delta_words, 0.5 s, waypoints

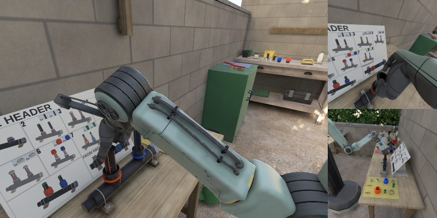R -153 305 380, -34 94 2, 4 0 100, 17, tips 22 31 129, 23 81 131, 8 52 90, -13 48 80. Base. Camera 475, 1 43 90, 100 -2 0

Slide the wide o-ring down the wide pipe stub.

R right 1 down 17 open 1t500500500i500500500m500500500r500499501 B500500500
